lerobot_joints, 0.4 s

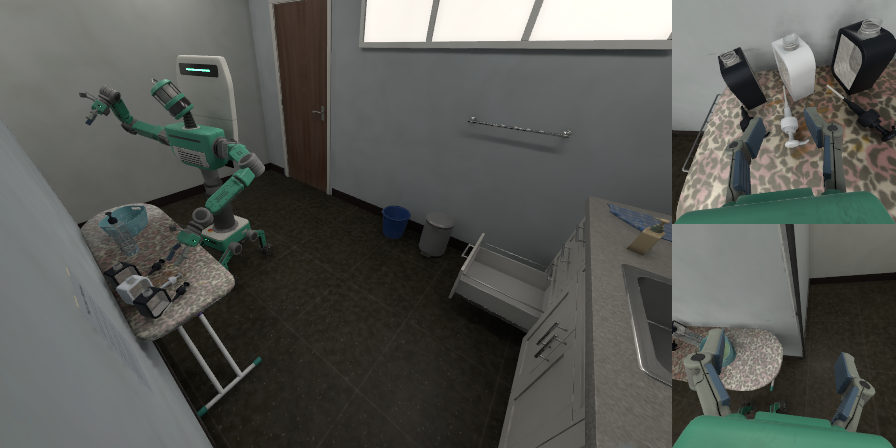R joints 152 89 87 131 95 92 67, 357 -444 1211, 81 3 -58, -22 -91 -36, 116. L joints 104 65 50 82 47 11 58, 684 559 832, 84 -4 -54, -4 -100 0, 50. Torso joints 221. Base. Camera 1066 1492 1560, -74 -35 -57, -44 90 2
{"right_j1.pos": 152.5, "right_j2.pos": 89.0, "right_j3.pos": 86.8, "right_j4.pos": 130.7, "right_j5.pos": 94.7, "right_j6.pos": 92.3, "right_j7.pos": 66.7, "right_grip.pos": 100, "left_j1.pos": 103.5, "left_j2.pos": 64.7, "left_j3.pos": 50.4, "left_j4.pos": 82.5, "left_j5.pos": 47.2, "left_j6.pos": 11.4, "left_j7.pos": 58.4, "left_grip.pos": 43, "t1.pos": 221.0, "forward.pos": 0.0, "left.pos": 0.0, "turn_left.pos": 0.0}

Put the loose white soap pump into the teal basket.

{"right_j1.pos": 152.5, "right_j2.pos": 89.0, "right_j3.pos": 86.8, "right_j4.pos": 130.7, "right_j5.pos": 94.7, "right_j6.pos": 92.4, "right_j7.pos": 66.7, "right_grip.pos": 100, "left_j1.pos": 90.4, "left_j2.pos": 58.8, "left_j3.pos": 58.3, "left_j4.pos": 71.5, "left_j5.pos": 42.0, "left_j6.pos": 6.7, "left_j7.pos": 62.8, "left_grip.pos": 43, "t1.pos": 221.0, "forward.pos": 0.0, "left.pos": -0.1, "turn_left.pos": 0.0}
